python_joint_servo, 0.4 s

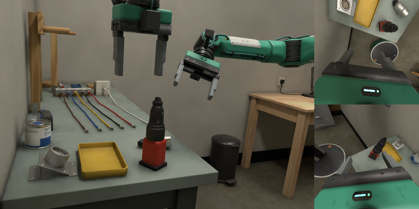R joints 75 40 -80 95 -57 60 -84, 582 -44 207, -18 78 -60, 85 43 30, 95. L joints 100 42 -94 99 98 -92 29, 601 203 268, 0 0 -100, -47 -88 0, 80. Torso joints 648. Camera 292 642 320, 50 -84 -22, -85 -52 7
right.servo_j([1.310, 0.696, -1.389, 1.651, -0.993, 1.047, -1.463])
right.gripper.move(0.095)
left.servo_j([1.753, 0.729, -1.637, 1.722, 1.712, -1.601, 0.503])
left.gripper.move(0.080)
torso.move(0.648)

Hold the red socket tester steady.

right.servo_j([1.071, 0.705, -1.316, 1.651, -0.859, 0.713, -1.395])
right.gripper.move(0.091)
left.servo_j([1.730, 0.562, -1.648, 1.642, 1.705, -1.560, 0.408])
left.gripper.move(0.071)
